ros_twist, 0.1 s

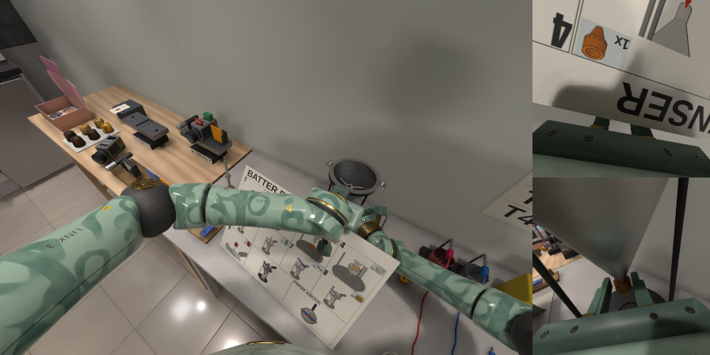R 542 -260 938, 93 33 -17, 34 -94 1, 34. L 433 -191 1092, 62 -44 -65, 56 83 -3, 28. Base. Head 0 47. Camera 104 -1 1536, 68 0 -73, -1 -100 0

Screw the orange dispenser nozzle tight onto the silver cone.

right_twist: {linear: {x: -0.010, y: -0.006, z: -0.002}, angular: {x: 0.01, y: 0.01, z: -0.49}}
right_gripper: {position: 0.034}
left_twist: {linear: {x: 0.000, y: 0.000, z: 0.000}, angular: {x: 0.00, y: 0.00, z: 0.00}}
left_gripper: {position: 0.028}
cmd_vel: {linear: {x: 0.000, y: 0.000}, angular: {z: 0.00}}
head: {pan: 0.00, tilt: 0.00}
